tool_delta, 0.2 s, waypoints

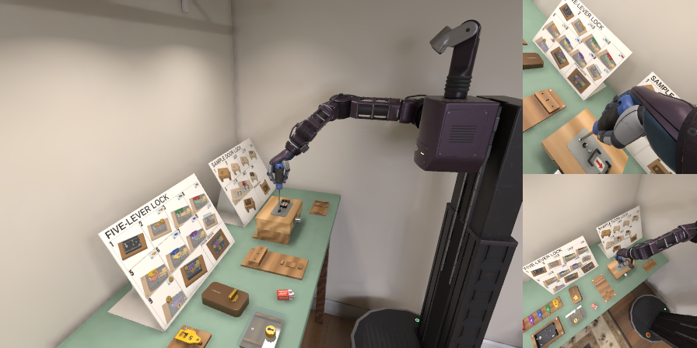R 56 419 996, 0 99 -11, -100 1 9, 20, tips 11 20 104, 20 53 105, 5 53 105, -8 36 47, -18 35 43. Base. Camera 652, -1 37 93, 100 2 0

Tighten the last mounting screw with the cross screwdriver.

R499500491501500488486t505517495i498490496m500491496r500499500l501499501 B500499501
